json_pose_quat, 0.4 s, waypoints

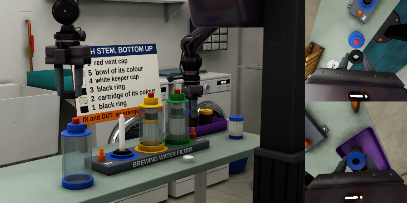R 541 -348 867, 0 0 -100, 89 -46 0, 54. L 338 351 1047, 0 0 -100, -89 -46 0, 42. Base. Camera -693 1011 1218, 72 -67 -16, -68 -73 0
{"right": {"position": [0.541, -0.348, 0.867], "rotation": [0.000, 0.854, 0.520, 0.000], "gripper": 0.054}, "left": {"position": [0.338, 0.351, 1.047], "rotation": [0.002, 0.854, -0.519, 0.000], "gripper": 0.042}, "base": [0.000, 0.000, 0.000]}

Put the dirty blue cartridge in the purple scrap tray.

{"right": {"position": [0.541, -0.348, 0.859], "rotation": [-0.004, 0.855, 0.518, 0.000], "gripper": 0.076}, "left": {"position": [0.338, 0.351, 1.046], "rotation": [0.000, 0.856, -0.518, -0.002], "gripper": 0.032}}
